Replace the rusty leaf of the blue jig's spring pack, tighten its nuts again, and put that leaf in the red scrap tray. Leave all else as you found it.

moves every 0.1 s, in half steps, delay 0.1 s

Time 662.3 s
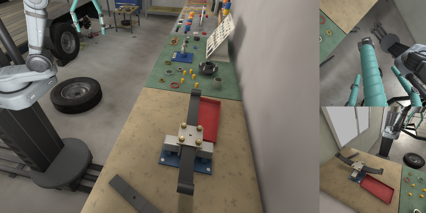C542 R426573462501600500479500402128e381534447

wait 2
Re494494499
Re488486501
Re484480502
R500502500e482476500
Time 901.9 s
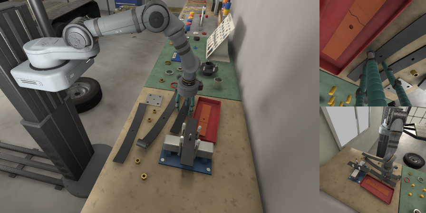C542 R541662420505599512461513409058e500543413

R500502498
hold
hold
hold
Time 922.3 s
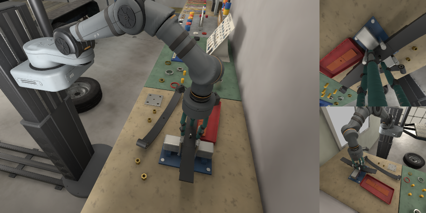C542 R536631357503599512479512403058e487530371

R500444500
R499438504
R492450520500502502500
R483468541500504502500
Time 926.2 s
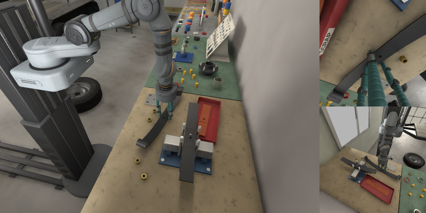C542 R514662411506599511455513412054e494533407

hold
hold
hold
R502492498
R502478498
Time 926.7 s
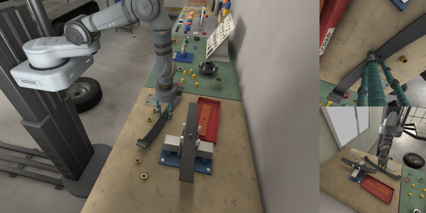C542 R514662411506599511455513412053e494533407

R503452495
R499426488
R506400472500498500500
R515392456500496500500
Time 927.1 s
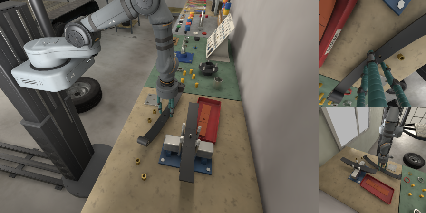C542 R516654410506599511455513411053e492525406

R520398442498494500500
R521404440498492500500
R525404437500492500500
R526406435500492498500
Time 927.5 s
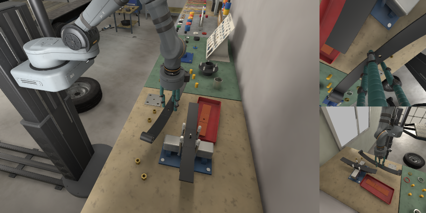C542 R519634399505599512460513409053e482512399

R526416435498492498500
R526430435496492499500
R530454432498492500500
R534472423498490498500
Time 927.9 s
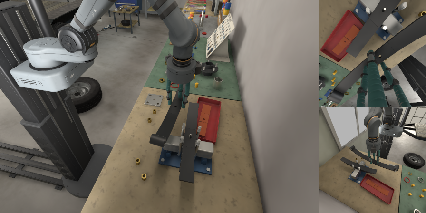C542 R525617385504599513466513407053e477508391

R535486410498490498500
R538490405498490498500
R533496419498492498500
R527502438495494497500
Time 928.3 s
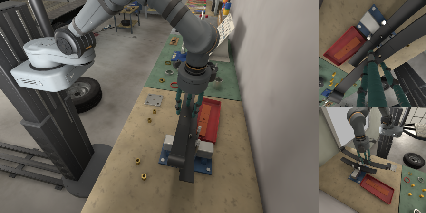C542 R532615366502599514475514404053e481517378

R517506465
R509506486
R504500499
R500492500
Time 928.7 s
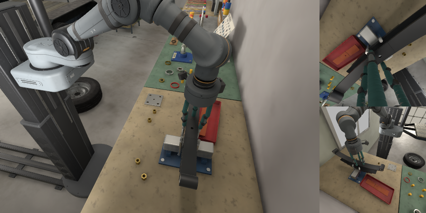C542 R536618357503599514478514404053e484524372

hold
hold
R498490500496500501500
hold
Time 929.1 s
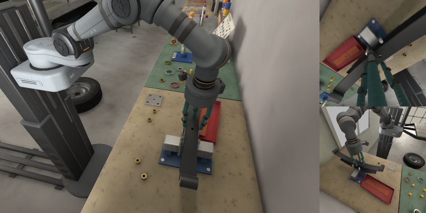C542 R536619357503599513478514403053e484524372

R498492502
R497492503
R496496501
R498498500
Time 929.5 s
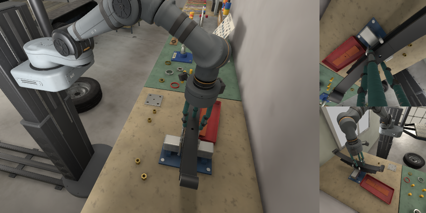C542 R536619357503599513478513403053e485524372

R498500500496500501500
R498500500
R496500501
R496500501
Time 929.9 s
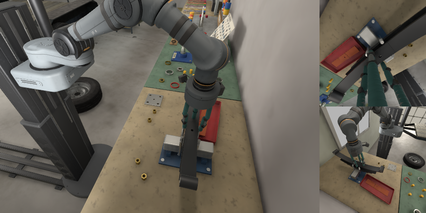C542 R537622357502599512478512403053e485525372

R498500498
R498502498
R498502498
R496500501
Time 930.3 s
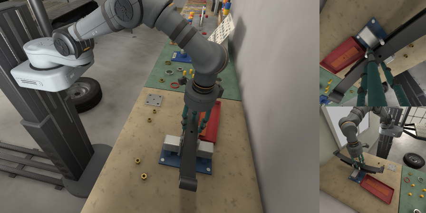C542 R536624357503599512478512403053e486526372

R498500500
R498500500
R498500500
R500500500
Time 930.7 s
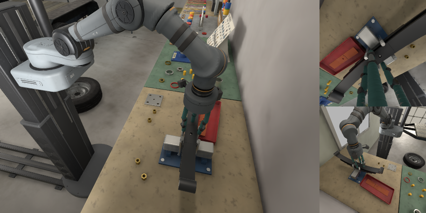C542 R536626357502599512477512403053e486527372

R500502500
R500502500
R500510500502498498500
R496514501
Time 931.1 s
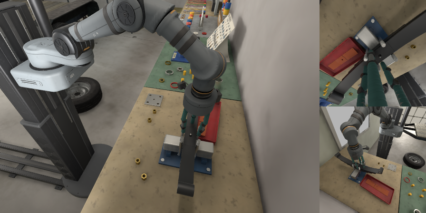C542 R537628357503599511478512403046e487528372

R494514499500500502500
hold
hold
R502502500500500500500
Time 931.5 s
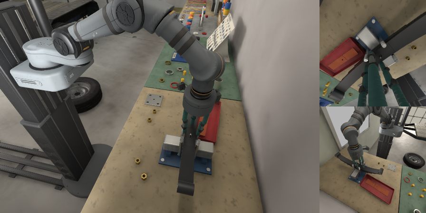C542 R536629357503599512478512403045e487529372

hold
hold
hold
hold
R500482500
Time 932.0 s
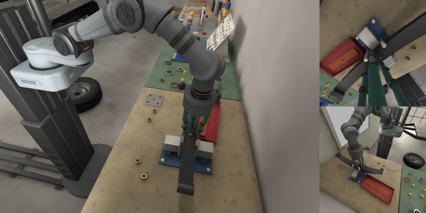C542 R536629357503599512478512403045e487529372

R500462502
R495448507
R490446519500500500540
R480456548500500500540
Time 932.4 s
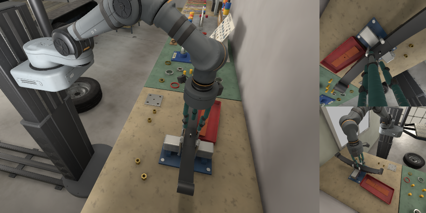C542 R536620358504599512478512403045e485525373

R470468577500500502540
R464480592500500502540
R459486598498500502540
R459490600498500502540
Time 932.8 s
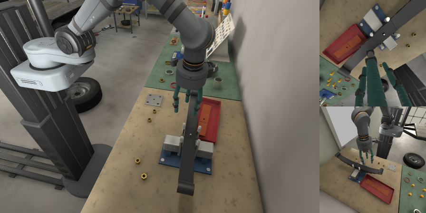C542 R530614375504599511478512403072e480513383

R459492598500500502540
R461498591500500502538
R466508584
R468528577
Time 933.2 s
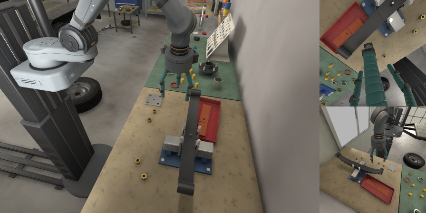C542 R520613398503599510478511403112e473503400

R470546575
R470560575
R470566577498500500500
R468568577
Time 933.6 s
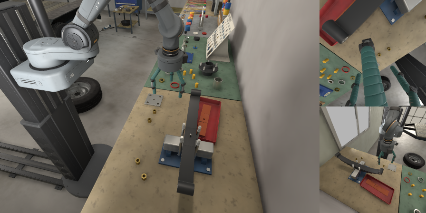C542 R515624412503599510477511403123e475504407

R467568579
R466568577
R468566577
R472562574
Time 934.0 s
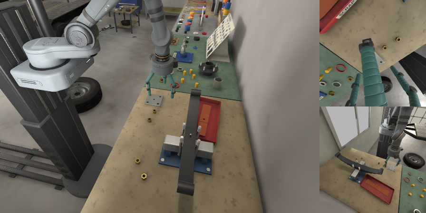C542 R508639430503600509477510403123e482510420

R473558572
R476554565500500500500e514544571
R479552560e500548572
R481546552
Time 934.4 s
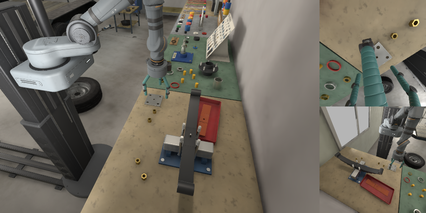C542 R502652444502600509477509403123e487520435

R487534532
R496518511
hold
hold
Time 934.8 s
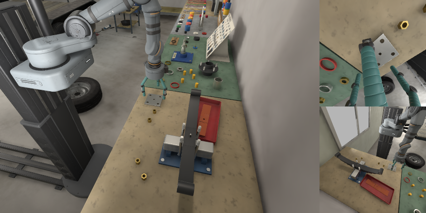C542 R499659450502600509477509403123e485528443

hold
hold
hold
R502512498
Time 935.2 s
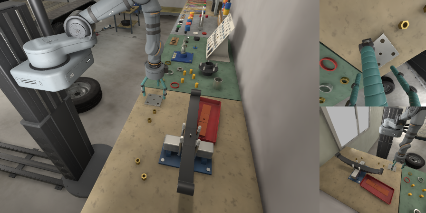C542 R500659450502600509477509403123e485528443

R499524496500498500500
R500524498
R500518498500500500473
R500512500
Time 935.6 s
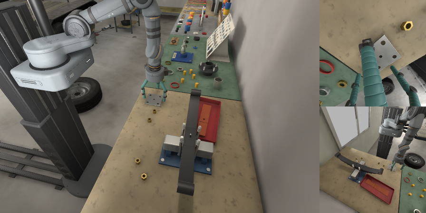C542 R500663450502600509478509403123e485531443

R500506500
hold
R502502500
hold
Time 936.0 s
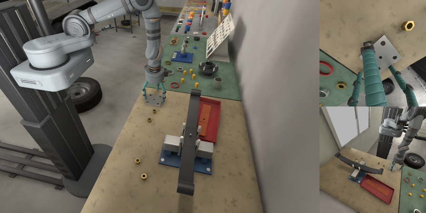C542 R499664450502600509478509403111e486533443

hold
hold
hold
hold
